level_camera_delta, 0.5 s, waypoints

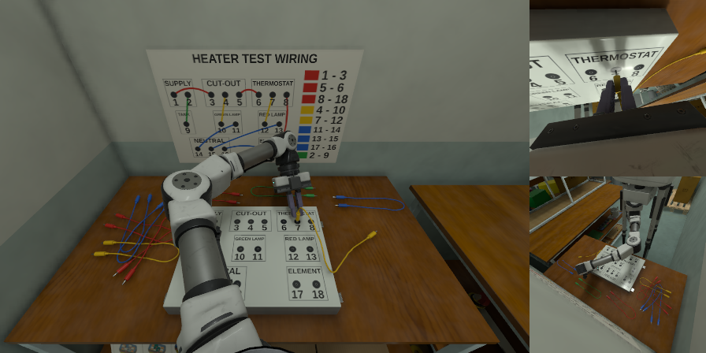R 102 523 463, 18 76 -62, 97 -2 26, 12. Base. Head 0 39. Camera 610, 0 63 78, 100 0 0

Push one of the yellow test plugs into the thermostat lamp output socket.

R500515500500500500488
